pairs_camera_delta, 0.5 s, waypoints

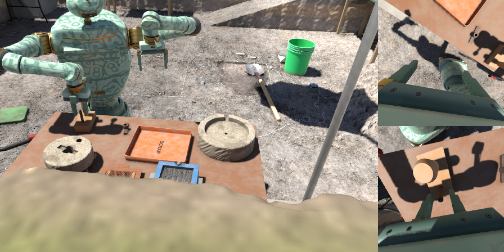R -506 -61 1384, -3 81 58, 100 5 -1, 40. L -170 -281 1404, -2 81 59, -97 12 -19, 110. Base. Camera 863, 2 -81 -59

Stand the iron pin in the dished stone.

R: position x=+0 y=+5 z=+4 rotation rx=+0.0 ry=+0.0 rz=-0.1 grip=-40 | L: position x=+0 y=+0 z=+0
